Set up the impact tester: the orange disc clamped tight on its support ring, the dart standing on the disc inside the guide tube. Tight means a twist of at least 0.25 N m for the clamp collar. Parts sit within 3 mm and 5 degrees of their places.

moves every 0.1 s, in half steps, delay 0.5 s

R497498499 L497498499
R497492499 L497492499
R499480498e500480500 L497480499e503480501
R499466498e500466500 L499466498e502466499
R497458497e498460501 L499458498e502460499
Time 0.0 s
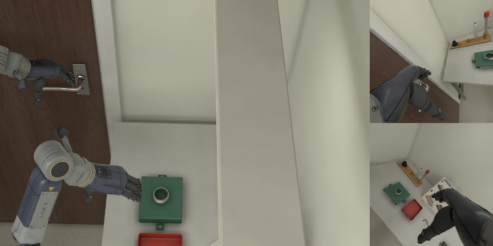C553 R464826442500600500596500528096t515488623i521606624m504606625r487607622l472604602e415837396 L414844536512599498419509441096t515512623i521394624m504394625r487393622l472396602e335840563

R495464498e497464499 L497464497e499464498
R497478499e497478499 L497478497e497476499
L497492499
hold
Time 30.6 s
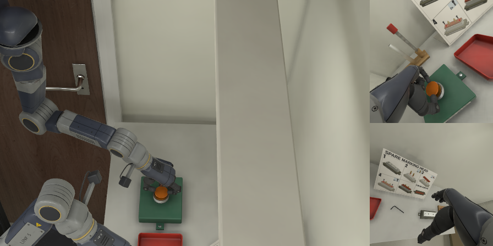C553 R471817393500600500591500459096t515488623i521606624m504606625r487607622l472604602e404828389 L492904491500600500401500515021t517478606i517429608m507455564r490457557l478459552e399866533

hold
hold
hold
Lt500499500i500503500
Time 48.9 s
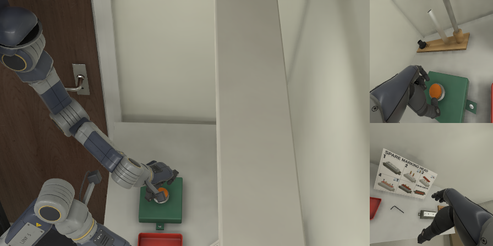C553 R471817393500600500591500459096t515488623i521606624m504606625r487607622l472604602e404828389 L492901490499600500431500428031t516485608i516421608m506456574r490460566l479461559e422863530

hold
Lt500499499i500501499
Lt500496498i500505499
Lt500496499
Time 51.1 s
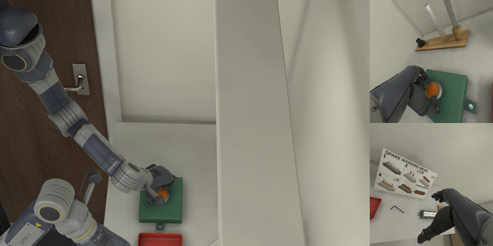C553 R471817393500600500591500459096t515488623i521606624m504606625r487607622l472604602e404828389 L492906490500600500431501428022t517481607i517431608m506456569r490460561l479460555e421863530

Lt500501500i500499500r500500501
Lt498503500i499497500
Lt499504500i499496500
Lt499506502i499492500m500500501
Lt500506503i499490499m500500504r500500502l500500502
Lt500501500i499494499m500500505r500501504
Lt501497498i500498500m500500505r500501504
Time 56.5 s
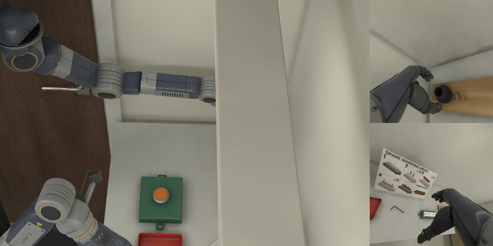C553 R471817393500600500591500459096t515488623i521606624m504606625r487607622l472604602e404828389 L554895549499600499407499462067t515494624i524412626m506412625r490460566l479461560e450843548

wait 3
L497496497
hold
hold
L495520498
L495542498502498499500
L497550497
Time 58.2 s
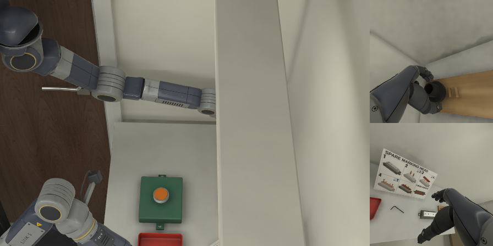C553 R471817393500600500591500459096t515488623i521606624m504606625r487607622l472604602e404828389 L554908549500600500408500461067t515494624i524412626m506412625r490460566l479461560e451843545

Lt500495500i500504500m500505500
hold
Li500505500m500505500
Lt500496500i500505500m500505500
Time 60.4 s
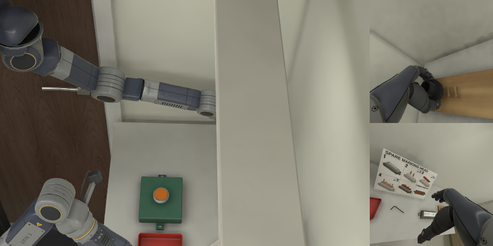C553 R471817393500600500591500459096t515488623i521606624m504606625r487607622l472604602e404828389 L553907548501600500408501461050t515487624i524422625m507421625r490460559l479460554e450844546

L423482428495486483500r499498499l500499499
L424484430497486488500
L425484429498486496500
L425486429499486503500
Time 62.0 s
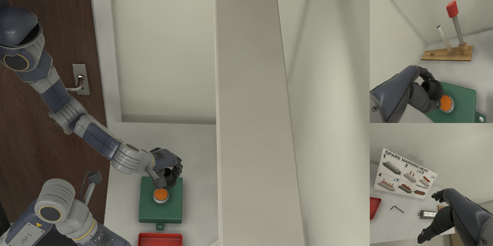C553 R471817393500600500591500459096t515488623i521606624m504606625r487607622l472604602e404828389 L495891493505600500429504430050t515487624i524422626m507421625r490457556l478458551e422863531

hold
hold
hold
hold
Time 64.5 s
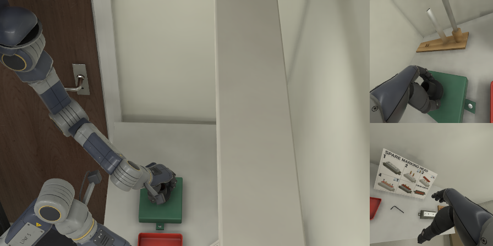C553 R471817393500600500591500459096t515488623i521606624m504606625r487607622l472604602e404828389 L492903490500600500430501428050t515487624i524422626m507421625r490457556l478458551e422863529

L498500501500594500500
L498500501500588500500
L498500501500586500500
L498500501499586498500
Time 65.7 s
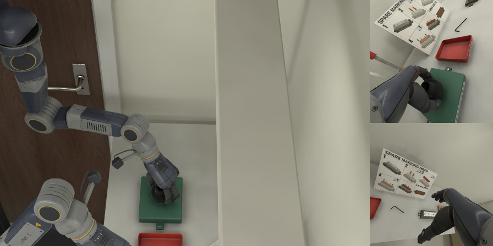C553 R471816393500600500591500459096t515488623i521606624m504606625r487607622l472604602e404828389 L492903490500600500432500573050t516487624i524422626m506422625r490457556l478458551e403866534

L499500503500608500500t499469494i499514498m499514497
L501500502503608501500
L501500502503606501500
L500498500502592499500
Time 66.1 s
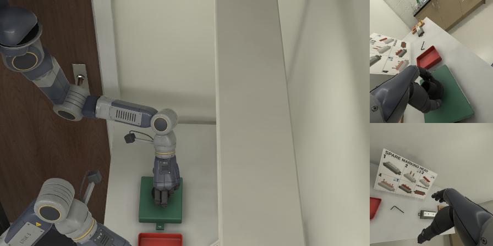C553 R471816393500600500591500459096t515488623i521606624m504606625r487607622l472604602e404828389 L492903490500600500504500600050t517488625i524422626m507422625r490457556l478458551e423862542

L500498500502572499500t498471493
L501498502502542499500
L500498500502516499500
L500498500
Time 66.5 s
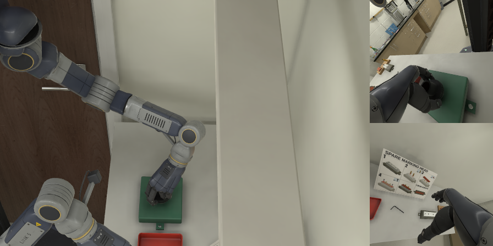C553 R471816393500600500591500459096t515488623i521606624m504606625r487607622l472604602e404828389 L492903490500600500575500566050t517487625i524422626m506421625r490457556l478458551e446849541

hold
L498498501500500500500
hold
Lt498471494i498515497m500516496
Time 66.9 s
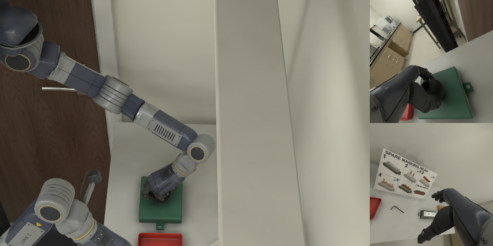C553 R471817393500600500591500459096t515488623i521606624m504606625r487607622l472604602e404828389 L492903490500600499596500529050t517486624i525421626m506421626r490457556l478458551e456841534

hold
Lt498473494m500515496
Lt499487498i499507499m500507498
L499498498504502498500t501500500i500499500m499500500
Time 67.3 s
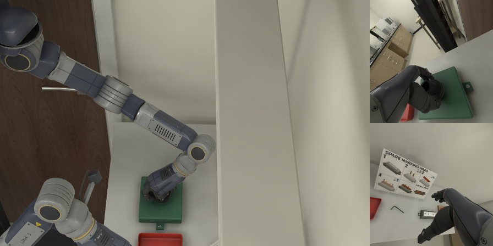C553 R471816393500600500591500459096t515488623i521606624m504606625r487607622l472604602e404828389 L492903490500600498596501528050t517486624i525421626m506421626r490457556l478458551e456841534

L499502498t501501500i500498500m500499500
L500506500t500502500i500497500m500498500
L500506500504484498500t499503500i500497500m500496500
L498502501502460499500t499505500i500495500m500494500r500502502l501501502
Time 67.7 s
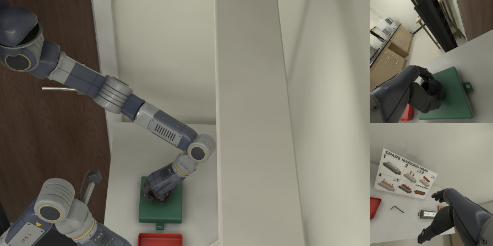C553 R471816393500600500591500459096t515488623i521606624m504606625r487607622l472604602e404828389 L492903490500600498596501528050t516487624i524421626m506421626r490457556l478458551e456841534

L497500503500432500500t499503500i499496500m500496500r500501504l500501502
L497500503500408500500t499501500i499499500m500499500r501503505l501502505
L494500502500394500500m500501500r500501506l500501503
L496498502500390500500t499499500r500500504l501502505
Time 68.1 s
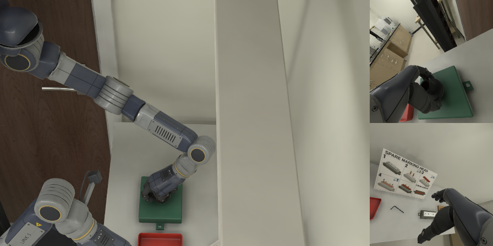C553 R471817393500600500591500459096t515488623i521606624m504606625r487607622l472604602e404828389 L492904489500600499596500529056t517489624i525418626m506418626r490457556l478458551e456841533

L497498499500390500500i500501500r500499503
L497498499500392500500r500500502
L497498499502392499500r500500502l500500502
L497498499502390499500
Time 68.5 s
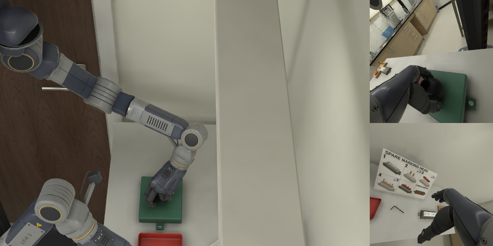C553 R471817393500600500591500459096t515488623i521606624m504606625r487607622l472604602e404828389 L492904490500600500565500576063t516492624i524414626m506414626r490460560l478460555e447849540

L497500499499394498500r500500501
L497500499499400498500
L497500499502406499500
L497500499502412499500
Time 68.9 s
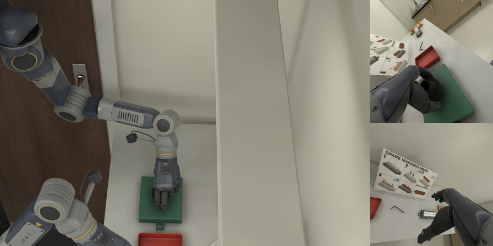C553 R471816393500600500591500459096t515488623i521606624m504606625r487607622l472604602e404828389 L492904490500600500487500599062t515492624i524415626m506415626r490460565l479461558e423861541

L497500499502416499500
L497502497502418499500
L499502498502418499500
L499500498502414499500e570496508
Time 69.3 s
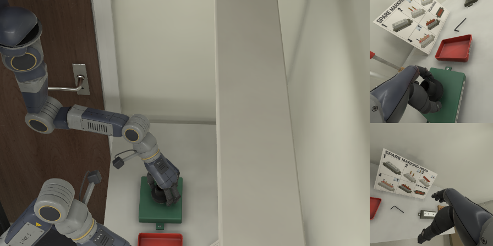C553 R471816393500600500591500459096t515488623i521606624m504606625r487607622l472604602e404828389 L492904490500600500420500560062t515492624i524415626m506415626r490459566l478461560e402866534

L500498500500406500500
L499500503500398500500
L498500501501394502500
L498498501501394502500
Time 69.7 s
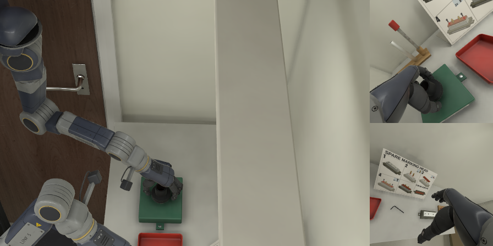C553 R471817393500600500591500459096t515488623i521606624m504606625r487607622l472604602e404828389 L492904490500600500400500500062t515492624i524415626m506415626r490460566l478461560e399866533

L497496499501410502500
L497498497501434502500
L497498499501464502500
hold
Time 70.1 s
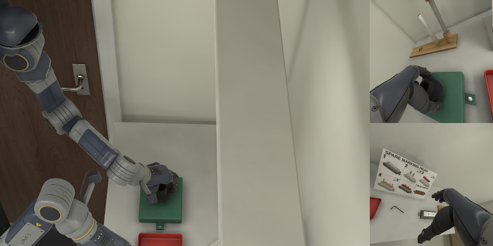C553 R471817393500600500591500459096t515488623i521606624m504606625r487607622l472604602e404828389 L492904490501600499425500434062t515492624i524415626m506415626r490460566l478461560e416864532

hold
hold
Lt500496500i500504500m500504500
Lt500495500m500505500
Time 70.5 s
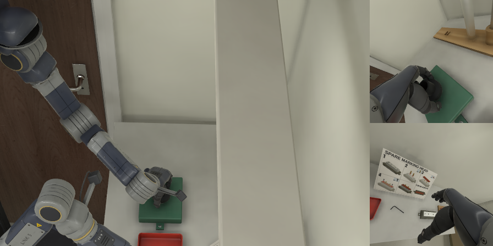C553 R471817393500600500591500459096t515488623i521606624m504606625r487607622l472604602e404828389 L492904489501600500475500403062t515492624i524415626m506415626r490459566l478461560e431859521

Lt500495500i500504500m500505500
L496498502500504500500t500496500i500505500m500505500
L496498502500524500500t500501500i500505500m500500499
L499500503500550500500t500496500i500502500m500503499
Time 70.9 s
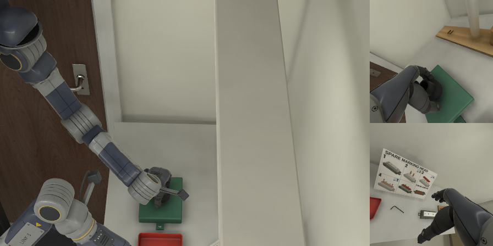C553 R471817393500600500591500459096t515488623i521606624m504606625r487607622l472604602e404828389 L492904490500600500477500403062t515491624i524415626m506415626r490459566l478461560e432858520

L498500501500574500500t500484498i499506499m500508498r500500498l501500498
L496500502500590500500t501472495i499511498m500512497r500500497
L496500502500598500500t501470494i499513498m500513497r500500497l501500497
L498498501500600500500t500469493i499514498m500515497r500500497
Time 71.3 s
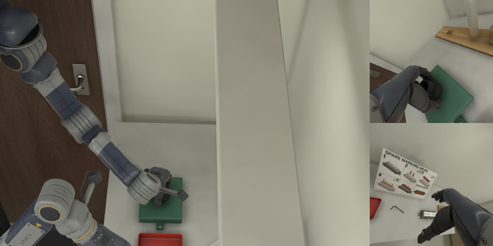C553 R471817393500600500591500459096t515488623i521606624m504606625r487607622l472604602e404828389 L492904490500600500474500404054t516488624i524420626m506419626r490459566l478461560e432858520

L499498503500596500500t500470493r500500497l501500497
L499498503499592498500i498514498r500500497
L499498503499586498500r500500497l500500498
L499498503499584498500r500499497l500500498
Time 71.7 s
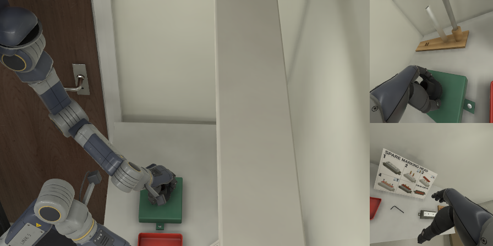C553 R471817393500600500591500459096t515488623i521606624m504606625r487607622l472604602e404828389 L492904489500600500425500434051t516486624i524421625m506420625r490459564l479461558e422863529

L501498502500584500500
L502498504498584501500r500499498l500499498
L502498504498586501500
L503498501498592501500e564494530
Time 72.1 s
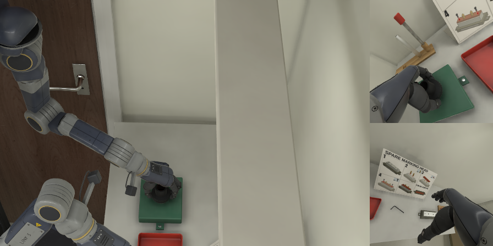C553 R471817393500600500591500459096t515488623i521606624m504606625r487607622l472604602e404828389 L492904489500600501400500500050t516486624i524421625m506420625r490460560l479461555e403866534

L503498501498598501500t500470493r499499499l500499499
L502498504498600501500
L503498501500600500500
L503498501501600502500
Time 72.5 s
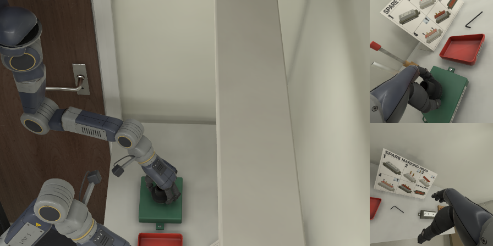C553 R471816393500600500591500459096t515488623i521606624m504606625r487607622l472604602e404828389 L492904490500600501419499559050t516486624i524421625m506420625r490459557l479460552e400866533

L503498501499600503500
L503498501499598503500
L503498501500598500500
L502498499500600500500
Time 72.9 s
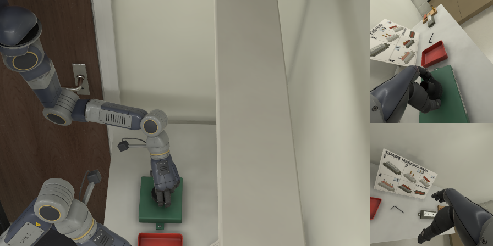C553 R471816393500600500591500459096t515488623i521606624m504606625r487607622l472604602e404828389 L492904490501600501480500598050t516487624i524422625m506421625r490458556l478459551e415864540

L502498499501596502500t498469493r500499499l500499500
L502498499501580502500
L501496497500562500500
L501496497500534500500
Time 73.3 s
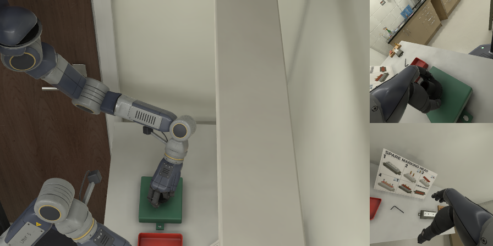C553 R471816393500600500591500459096t515488623i521606624m504606625r487607622l472604602e404828389 L492904490501600500552500586050t517487624i524422625m506421625r490458556l478459551e437854543

hold
hold
L498498501500500500500
hold
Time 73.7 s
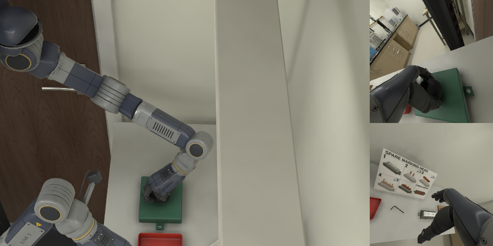C553 R471817393500600500591500459096t515488623i521606624m504606625r487607622l472604602e404828389 L492904490500600500593500536050t516486624i524421625m506420625r490457556l478458551e454843536

hold
hold
L498498501
hold
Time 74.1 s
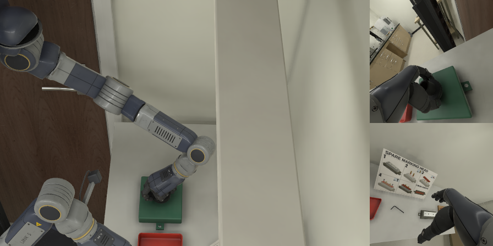C553 R471816393500600500591500459096t515488623i521606624m504606625r487607622l472604602e404828389 L492904490500600500596500527050t516486624i524421625m506420625r490457556l478458551e456841533

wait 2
L498498496t501473494i499513498m500514497
L500498496t500488499i500506500m500506499
L500496496t500501500i500499500m500499500
L500498496501496497500t500502500i499498500m500499500
L498498496501474497500t499503500i499497500m500498500
L497498499500448500500t499503500i499497500m500497500
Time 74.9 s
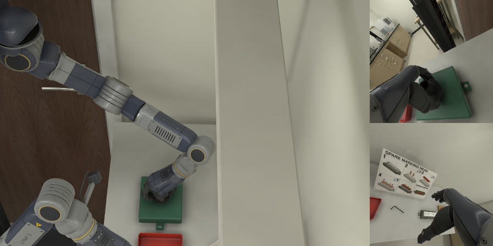C553 R471817393500600500591500459096t515488623i521606624m504606625r487607622l472604602e404828389 L492904490500600500596500527050t514486624i524421625m506420625r490457556l478458551e456841533

L496498502500426500500t500505500i499496500m500495500r500501502l500501501
L496498502499410498500t500503500m500497500r500502506l501502505
L497498503499402498500i500499500m499500500r500501505l500501503
L498498501498400501500t501500500r500501503l501501505
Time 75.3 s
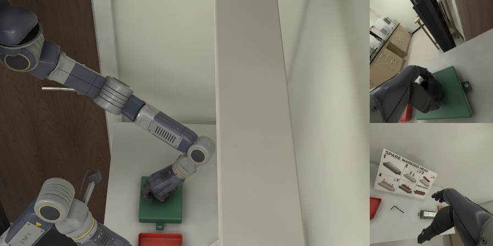C553 R471816393500600500591500459096t515488623i521606624m504606625r487607622l472604602e404828389 L492904490500600500596500528054t515488624i525419626m507418626r490457556l478458551e456841533

L497500499498402501500t501499500m500501500r500500502l501501504
L497500499500402500500r500500502
L497498499502402499500t500499500r500500502
L497498499502402499500r500500502l500500501
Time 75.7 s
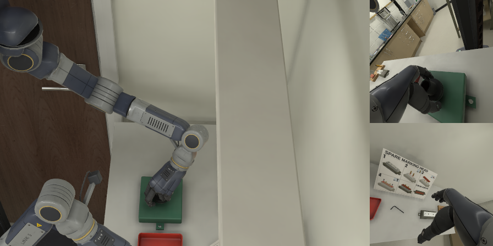C553 R471817393500600500591500459096t515488623i521606624m504606625r487607622l472604602e404828389 L492904490501600501569499572063t514492624i523414626m507414626r490458558l478459553e445850540

L498500501499402498500r500500502l500500501
L498500501499402498500r500500502
L496500500500406500500
L497500497502412499500r500501501
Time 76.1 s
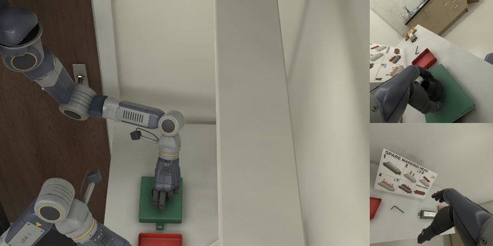C553 R471816393500600500591500459096t515488623i521606624m504606625r487607622l472604602e404828389 L492904490500600500501500600062t515492624i524415626m506415626r490459563l479461558e424861541

L497500497502416499500
L497500499502418499500
L499500498502418499500
L499500498500414500500
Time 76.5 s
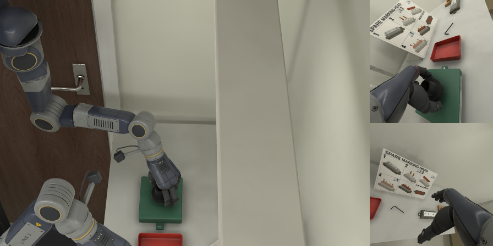C553 R471816393500600500591500459096t515488623i521606624m504606625r487607622l472604602e404828389 L492904490500600500432500573062t515491624i524415626m506415626r490459565l478461559e404866534

L500500500500410500500e580494504
L500500500502406499500
L499500503502402499500
L498500501500400500500
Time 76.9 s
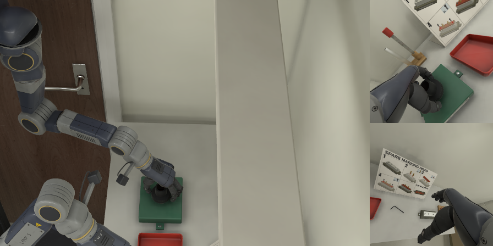C553 R471817393500600500591500459096t515488623i521606624m504606625r487607622l472604602e404828389 L492904490500600500401500517062t515491624i524415626m506415626r490460566l478461559e399866533

L498498501501404502500
L497496499501418502500
L496498500501438502500
L496498500499468503500
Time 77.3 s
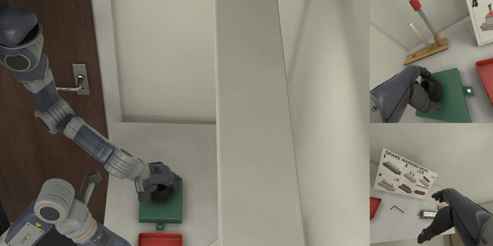C553 R471817393500600500591500459096t515488623i521606624m504606625r487607622l472604602e404828389 L492904490501600500413500451062t515491624i524415626m506415626r490460566l478461559e413865533

hold
hold
L499500503500500500500
hold
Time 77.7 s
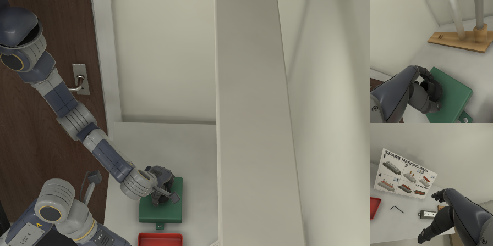C553 R471817393500600500591500459096t515488623i521606624m504606625r487607622l472604602e404828389 L492904490501600500464501407062t515491624i524415626m506415626r490460566l478461559e430859523

hold
Lt500495500i500504500m500505500
hold
Li500504500m500505500
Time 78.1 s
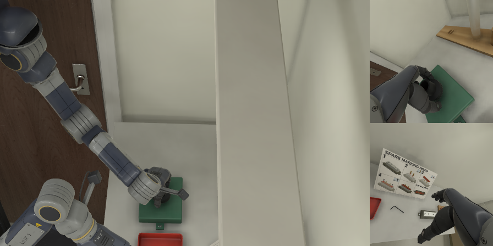C553 R471817393500600500591500459096t515488623i521606624m504606625r487607622l472604602e404828389 L492904490500600500478500402062t515491624i524415626m506415626r490460566l478461559e432858520

L498498501500504500500t500501500i500504500m500502500
L498498501500526500500i500505500m500500499
L498498501500550500500i500500499m500501500
L498500501500574500500t500489499i500504499m500506499r500500499l500500499
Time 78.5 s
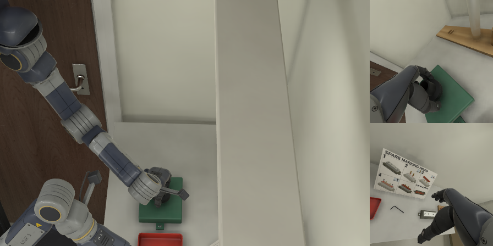C553 R471817393500600500591500459096t515488623i521606624m504606625r487607622l472604602e404828389 L492904490500600500478500402057t515489624i524417626m506417626r490460566l478461559e432858520

L496500502500590500500t501477497i499509499m500511498r500500497l501500497
L496500502500598500500t501469494i499514498m500515496e422524552
L498500501500598500500t501471494r500500497l501499497
L498498501500596500500t501470494i499516498m500516496r500500497
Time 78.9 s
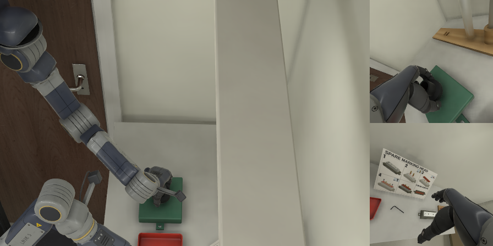C553 R471817393500600500591500459096t515488623i521606624m504606625r487607622l472604602e404828389 L492904490500600500465500406055t515490625i524420626m506419625r490460566l478461559e431859521

L498498501500592500500l500500498
L498498501499588498500r500500497l500500498
L498498501499584498500
L499498503500584500500t501470493r500499497l500499498
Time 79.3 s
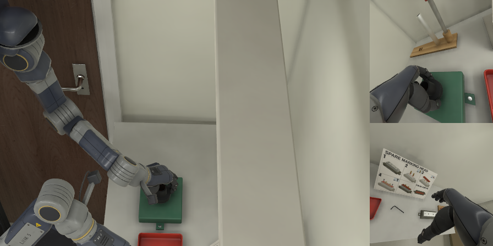C553 R471817393500600500591500459096t515488623i521606624m504606625r487607622l472604602e404828389 L492904490500600500414500449051t516487624i524421625m506420625r490460563l479461557e417864532

L499500503500586500500
L499500503500588500500
L499498503500592500500i498514497r500499499l500499498
L501498502500598500500
